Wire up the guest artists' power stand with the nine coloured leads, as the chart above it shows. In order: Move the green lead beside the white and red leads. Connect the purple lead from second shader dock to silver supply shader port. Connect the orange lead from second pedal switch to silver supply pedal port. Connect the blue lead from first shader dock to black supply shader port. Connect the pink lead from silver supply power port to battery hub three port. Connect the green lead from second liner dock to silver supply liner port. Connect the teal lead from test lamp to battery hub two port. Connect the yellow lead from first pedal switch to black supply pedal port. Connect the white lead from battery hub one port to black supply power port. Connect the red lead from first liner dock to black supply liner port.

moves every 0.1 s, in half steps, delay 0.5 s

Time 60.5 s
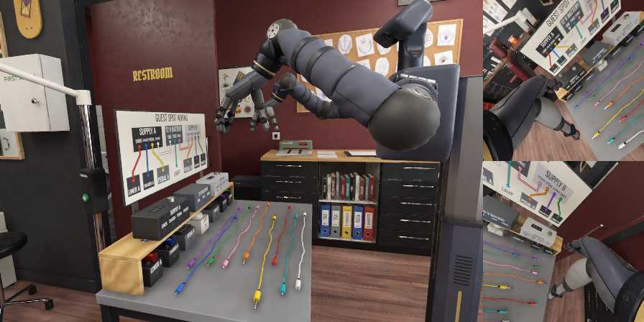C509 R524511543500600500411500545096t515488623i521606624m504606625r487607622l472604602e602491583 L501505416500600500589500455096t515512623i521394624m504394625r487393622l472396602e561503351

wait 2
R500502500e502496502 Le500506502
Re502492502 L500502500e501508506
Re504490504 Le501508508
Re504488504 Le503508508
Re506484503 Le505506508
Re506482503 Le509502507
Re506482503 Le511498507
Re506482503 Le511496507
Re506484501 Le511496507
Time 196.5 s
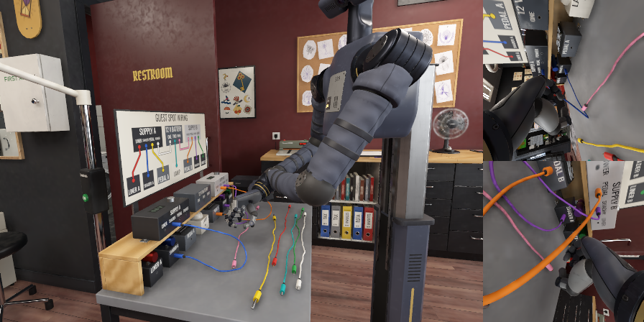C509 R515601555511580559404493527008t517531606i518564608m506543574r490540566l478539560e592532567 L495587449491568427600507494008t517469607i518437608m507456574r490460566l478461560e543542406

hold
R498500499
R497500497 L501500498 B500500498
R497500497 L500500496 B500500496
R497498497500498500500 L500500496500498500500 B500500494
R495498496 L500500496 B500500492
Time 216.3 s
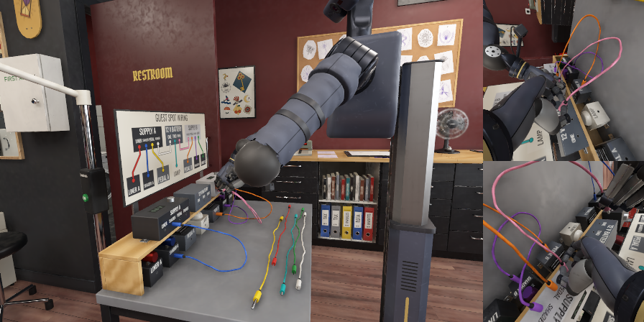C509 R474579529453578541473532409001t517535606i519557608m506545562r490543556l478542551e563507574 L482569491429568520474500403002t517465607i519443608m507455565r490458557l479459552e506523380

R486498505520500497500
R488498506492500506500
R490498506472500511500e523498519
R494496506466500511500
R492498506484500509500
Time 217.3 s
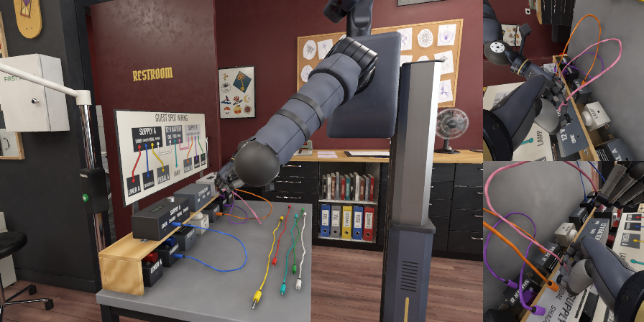C509 R473579530448579533472521406001t516535607i519557608m506545562r490543556l478542551e566507576 L482569491429568519474500403002t517465607i519443608m507455565r490458557l479459552e506523380

hold
Rt503524484i505478483
R492498504t501512493i502488493
R496498502t500499500i500499500
R498500500t500498500i500501500
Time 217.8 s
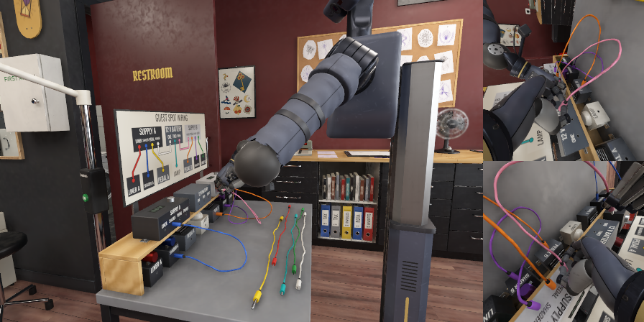C509 R473579530450571549474541413001t517535607i519557608m506545562r490543556l478542551e561507572 L482569491429568519474500403002t517465607i519443608m507455565r490458557l479459552e506523380

R502500500t500497500i500503500
R506496498t500496501i500505500
R508490494t500497500
R514482491t500499500i500503500m500499505r500500503l500499501
R522476491m500498507r500498506l501498505
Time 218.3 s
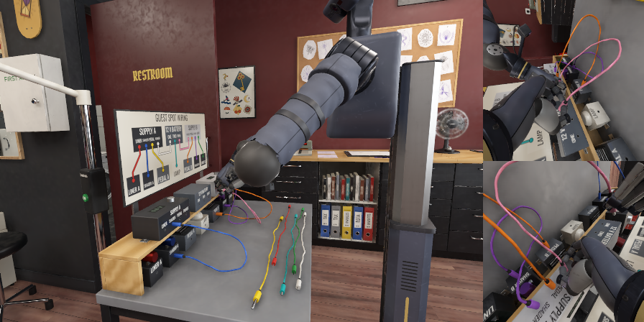C509 R473579530450571549473542413003t518534607i519557608m506545562r490543556l478542551e561507572 L482569491429568519474500403002t517465607i519443608m507455565r490458557l479459552e506523380

R534476495498502502500t500501500i499501500m500498508r500499503l500499504
R544480500496506504500m500500506r500498505l500499503
R548484504492514508500m500501504l500500502
R548484510489520514500r500498503
R545492516487524519500m500500502r500500502l501500502 L494500506
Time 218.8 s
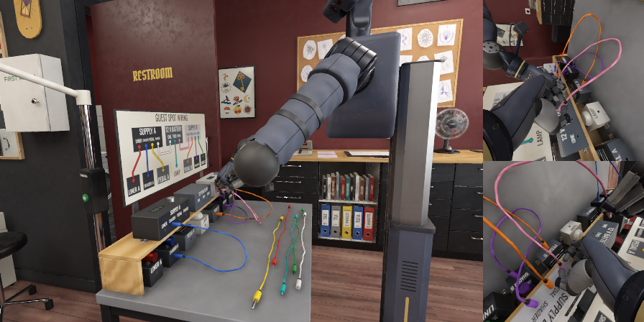C509 R475576528450571550473542413008t517530607i519562608m506544565r490543558l478541552e562506574 L482569491429568519474500403002t517465607i519443608m507455565r490458557l479459552e506523380

R541498524485528519500r500500502 L487502517
R539502530483528519500l500500502 L473504533
R538504536483528521500l500500502 L460506546
R538506538485528521500 L458506546
R538506536485528521500 L464508538i501504497
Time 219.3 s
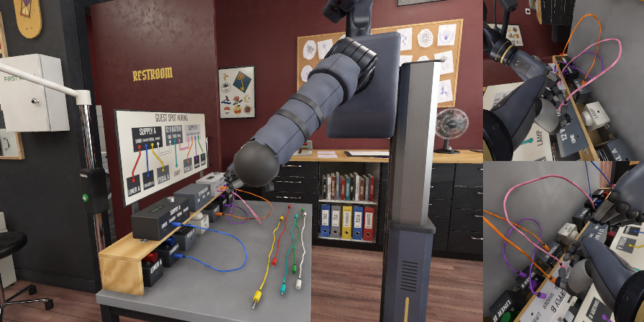C509 R488571530449570551458531415008t517531607i518563608m506543574r490540565l478540557e576510580 L481569492429568519474500403002t517465607i519443608m507455565r490458557l479459552e506523381

R539506534485528521500 L475508525t500496498
R537506532487526519500 L483504517
R529504527489520514500 L492502508
R521502521493516512500e534504499 Lt500495498m500500499r500499500
R510502512e518500499 L498500500i500505498r500499499
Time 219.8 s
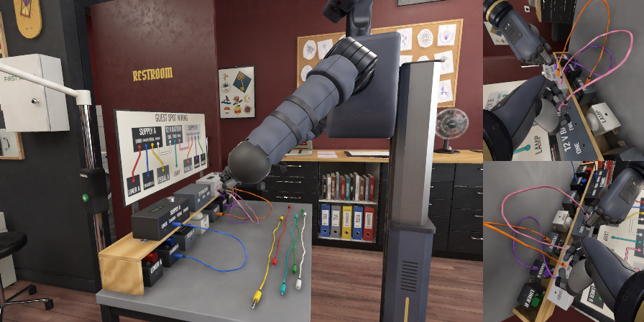C509 R497572538450569553435511425008t517531607i518563608m506543574r490540566l478539559e597517582 L473571501429568519474500403002t517465607i519443608m507455565r490458557l479459552e501523391

R504502504498502502500
Li501505497m500500499l500500499
hold
hold
L500502500498500496500
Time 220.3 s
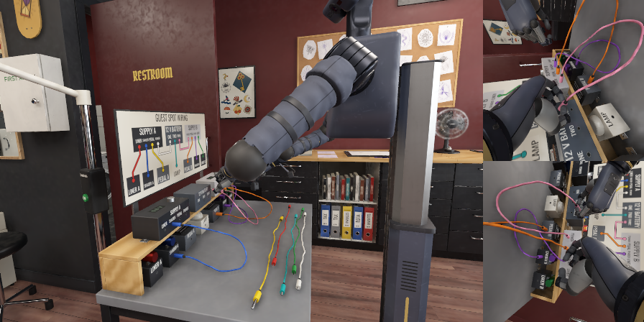C509 R505573546451568555422493438008t517531607i518563608m506543574r490540566l478539560e609519581 L470571504429568519474500403001t517465606i519443608m507455565r490458557l479459552e501523394

L500508500496500492500
L498514500495500484500
L498518500495498480500
L494518500495498478500l500500501
L498520500493498478500i500504498
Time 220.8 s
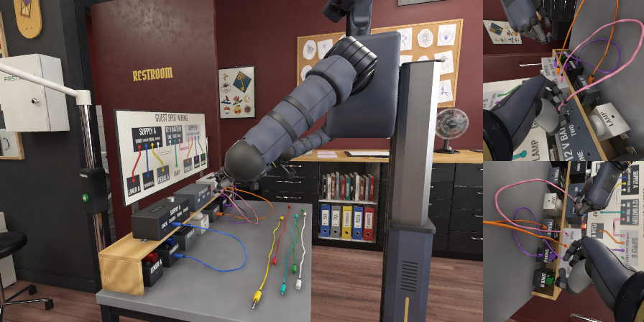C509 R505573546451568554422493438008t517531607i518563608m506543574r490540566l478539560e609519581 L470572504430568519474500403001t516465607i519443608m507455563r490457556l478459551e500523394

L496518500495498480500i501505497
L496516502495500484500
L492508502498500490500
L490502502i500504498
L490498502
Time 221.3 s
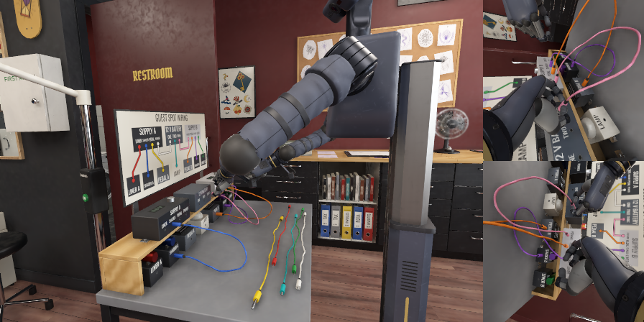C509 R505573546451568554422493438008t517531607i518563608m506543574r490540566l478539560e609519581 L470576504441579515475500403001t516465607i519443608m507455563r490457557l478459551e496518397

L492498502
Lt501497498i500503498
Lt501498499i500502499
Lt500502502i499497502m500501507r500502506l501502505
Lt500502502
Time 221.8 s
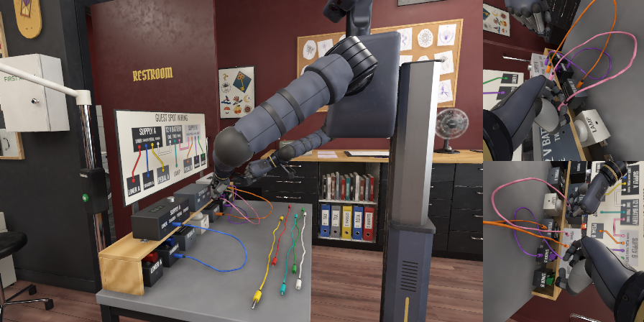C509 R505573546451568554422493438008t517531607i518563608m506543574r490540566l478539560e609519581 L468579504449585513475500403000t517464606i519444607m507455563r490457557l478459552e494515399

hold
Lm499500502r500500502l500500502
R500500502 L502500498t500504501i499496500m499500502r500500502l500500502
R502500510 L510508496502504502500t500509502i499491500m500500502l500500502
R505500520 L520518491504508504500m500500502r500500502l500500502
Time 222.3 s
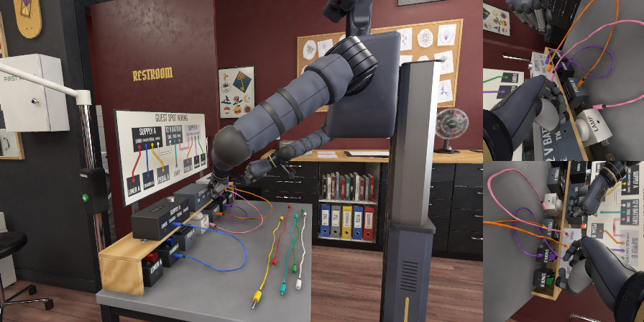C509 R505573546451568554422493438008t517531607i518563608m506543574r490540566l478539560e609519581 L467579505449585513475500403000t517461605i519445607m507456567r490459560l479460555e494515400

R509500532 L525534485506516506500t500505500m500500502
R512500544 L521548481508524508500t500502499m500500502
R514500549 L509564482510528508500r500501501
R514500551 L495568486512528507500
R514500549 L486560493510522506500
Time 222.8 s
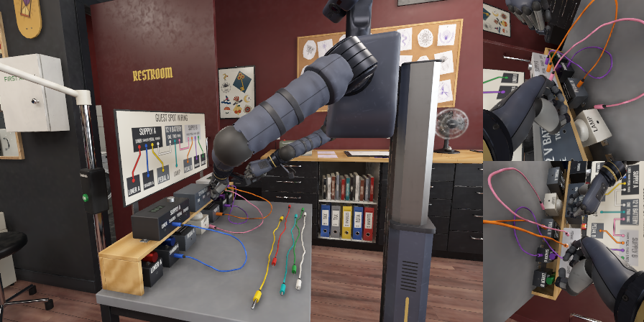C509 R506573548451568554422493438008t517531607i518563608m506543574r490540566l478539560e610518582 L469581504448584515473501404008t517470608i518436608m506457572r490459564l478461559e495516398

R512500550 L482546497506512504500
R510500542 L480532501502506502500
R509500532 L482524503
R507500518 L488514502
R502500508502502500500 L496508502
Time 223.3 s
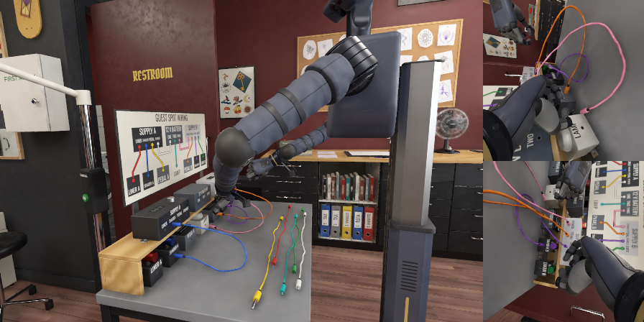C509 R509573559451568554422493438008t517531607i518563608m506543574r490540566l478539560e616511586 L471595501448579533453506412011t517471607i517434608m506457574r490460566l478461560e493514399

hold
R500500498500500500500 L500500500
hold
hold
hold
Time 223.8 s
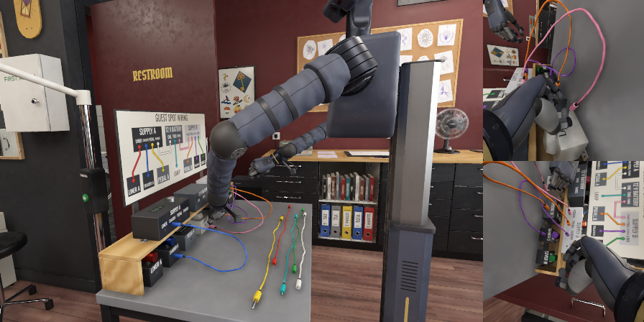C509 R511573568451568555421493439008t517531607i518563608m506543574r490540566l478539560e619508587 L467602501449578537449507414011t517471607i517434608m506457574r490460566l478461560e491512406

L496510500
L494520502
L494528502
L496532500
L498528500
L500518500
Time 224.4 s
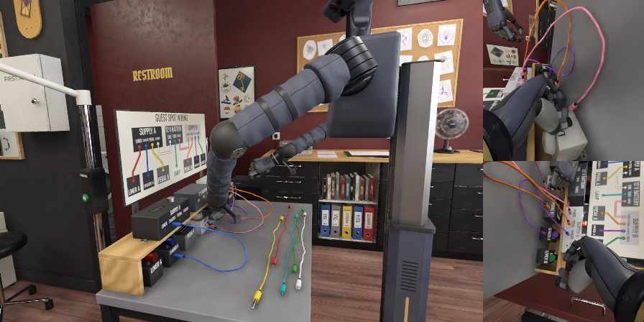C509 R511573567451568555421493439008t517531607i518563608m506543574r490540566l478539560e619508587 L467602501449578537449507414011t517471607i517434608m506457574r490460566l478461560e491512407

R500498498 L500508500
hold
Lt502501501
Lt502497501i500505500
L500506498t502496501
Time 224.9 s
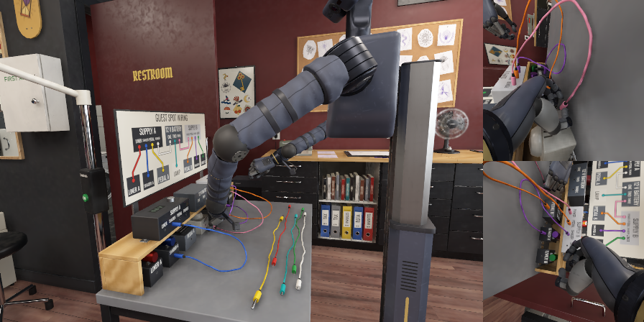C509 R511573567451568555421493439008t517531607i518563608m506543574r490540566l478539560e619508587 L466609502449578537449507414011t517471606i517434608m506457574r490460566l478461560e493515412

Li501506500
Li501506499
Lt502498500
Lt501498500
Lt501497500
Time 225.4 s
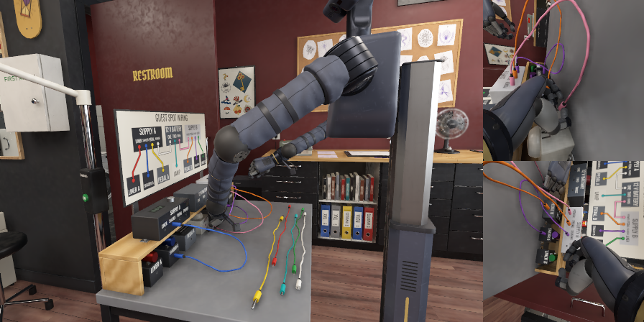C509 R511573567451568555421493439008t517531607i518563608m506543574r490540566l478539560e619508587 L466609502449578537449507414007t516469606i518437608m506457574r490460566l478461560e493515412

Lt502498499i501504499
Lt502489494i502512493m500500498r500499498l501500498
Lt503482489i504519488m500500497r500500497
Li504518488m500500497r500500497l501500497
Lt503482490m500500497r500500497
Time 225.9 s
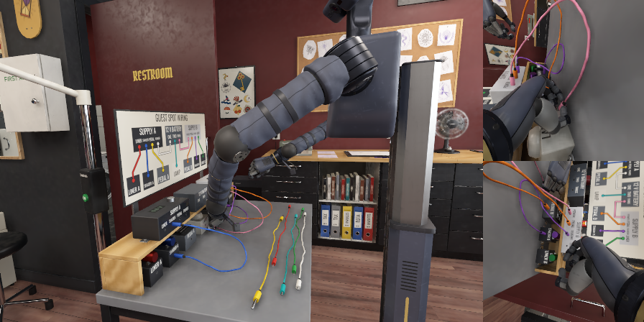C509 R511573567451568555421493439008t517531607i518563608m506543574r490540566l478539560e619508587 L466609502449578537449507414002t516466606i518442608m506457574r490460566l478461560e493515412

Lt503484491i504518489m500500497r500500497l501500497
Lt502485492i503517490m500500497r500500497
Lt502486492i503516490m500500497r500500497l500500498
Lt502487493i503514491m500500497r499500497l500500498
L504504496t502488494i502513492m500500497l500499498
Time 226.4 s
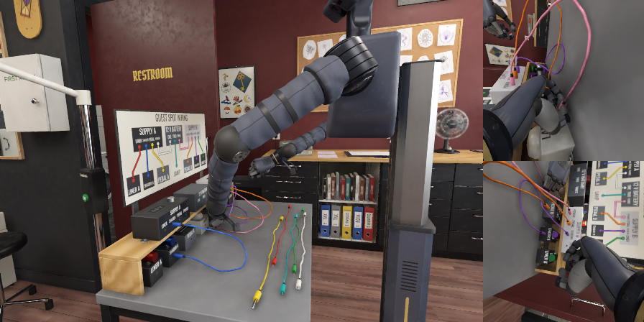C509 R511573567451568555421493439008t517531607i518563608m506543574r490540566l478539560e619508587 L466609502449577537449507414000t517465605i519442608m506457570r491460562l479461556e493515412

L510500494t501489494m500500497r500499498
L520488491t502489494m500499498l500499499
L530474489500498502500i503512493r500499499l500499499
L538454490500494504500t501493497i502509495m500499499r499499499
L542438492500490506500t500495498i499507496r499499499l500499499
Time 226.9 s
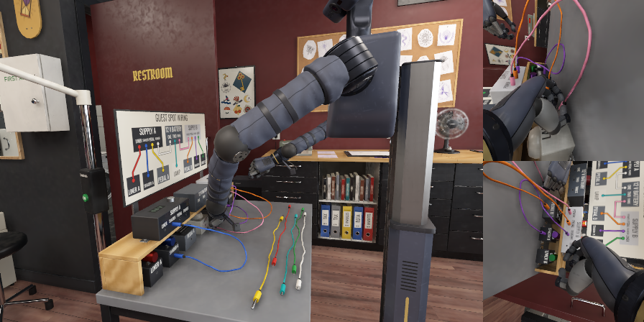C509 R511573567451568555421493439008t517531607i518563608m506543574r490540566l478539560e619508587 L466609502449578537449507414001t517465606i518442608m507456565r490460558l479460553e493515412

L536426497500486510500t501495498r500499499
L528422503499482512500t502493497i500508495r500498499
L518420507499480512500t502492496
L508422512500478512500t501490495i502510494
L493424514501480512500i502510495
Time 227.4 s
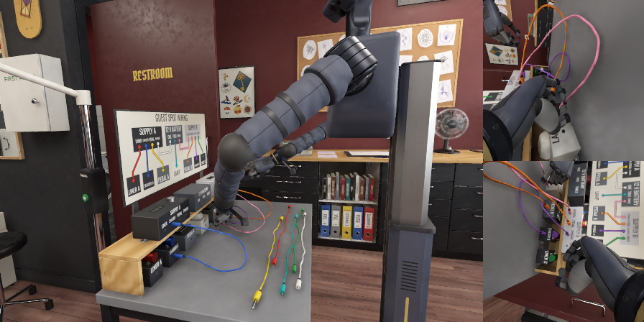C509 R511573567451568555421493439008t517531607i518563608m506543574r490540566l478539560e619508587 L475598500445576534454505412001t517466606i519443608m506455563r490458556l478459551e499522396

L481430517500484510500
L471448515500490508500t501492497i502508496
L467468515500494504500t501495498i501505497
L470486511t500496498i500504497m500500501r500500501
L482496507m500500502l500500501
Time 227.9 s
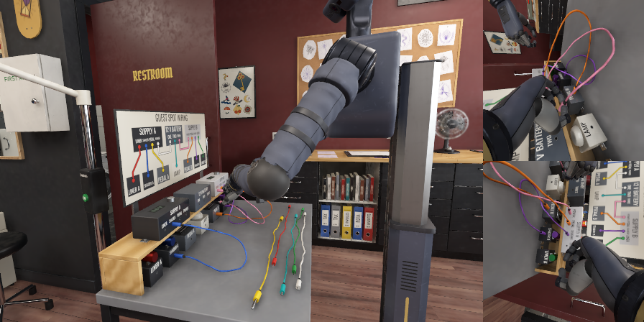C509 R511573567451568555421493439008t517531607i518563608m506543574r490540566l478539560e619508587 L478579501433571523468501405002t517466606i518443608m506455563r490457556l478458551e514534390

L494500502r500501502l501501502
hold
hold
Li501505497
hold
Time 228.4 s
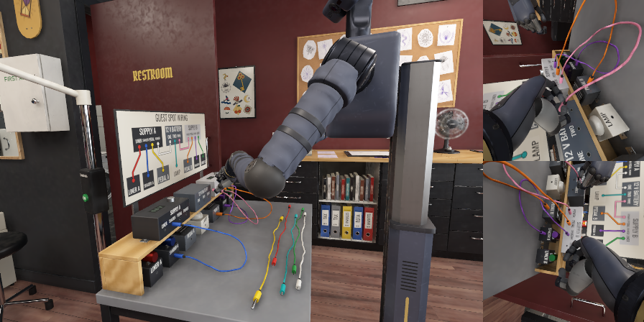C509 R511573567451568555421493439008t517531607i518563608m506543574r490540566l478539560e619508587 L470571504429568519474500404002t517466606i518443608m506455564r490457556l478458551e511533394

Lr500500499l500499499
hold
L498504500498500496500
L498510500498500490500
L498516500495500484500
L498520500495500480500
L496522500495500478500
L498520502495500478500
